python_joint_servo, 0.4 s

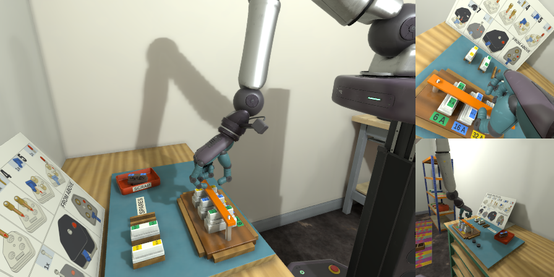R joints 14 60 16 112 -6 -23 -18, 515 51 873, -4 4 -100, 97 25 -3, 16, tips 17 25 106, 18 68 108, 6 44 68, -10 41 60, -22 40 55. Torso joints 827. Camera 566 554 1180, -8 -94 -33, -100 8 -1
arm.servo_j([0.249, 1.041, 0.275, 1.959, -0.098, -0.398, -0.309])
arm.gripper.move(0.016)
arm.move_thumb(0.017, 0.025, 0.106)
arm.move_index(0.018, 0.068, 0.108)
arm.move_middle(0.006, 0.044, 0.068)
arm.move_ring(-0.010, 0.041, 0.060)
arm.move_little(-0.022, 0.040, 0.055)
torso.move(0.827)

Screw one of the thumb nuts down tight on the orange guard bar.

arm.servo_j([0.251, 1.000, 0.280, 1.977, -0.092, -0.374, -0.304])
arm.move_index(0.017, 0.068, 0.108)
arm.move_middle(0.006, 0.043, 0.073)
arm.move_ring(-0.010, 0.039, 0.066)
arm.move_little(-0.021, 0.040, 0.058)
